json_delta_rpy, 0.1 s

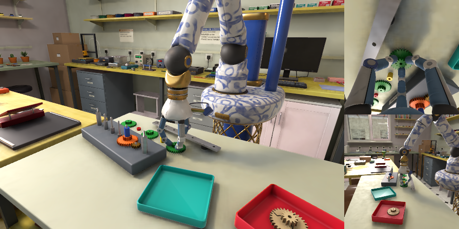R 483 -7 21, -1 0 -100, 99 -14 -1, 22, tips 0 -19 146, 14 10 145, -18 11 145. Camera 945 296 327, -77 -53 -36, -57 82 1

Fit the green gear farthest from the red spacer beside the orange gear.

{"arm": {"grip": 0.05, "thumb": {"thumb_x": 0.0, "thumb_y": 0.8, "thumb_z": -1.3}, "index": {"index_x": -1.5, "index_y": -1.8, "index_z": -1.5}, "middle": {"middle_x": 1.4, "middle_y": -0.8, "middle_z": -1.5}}}
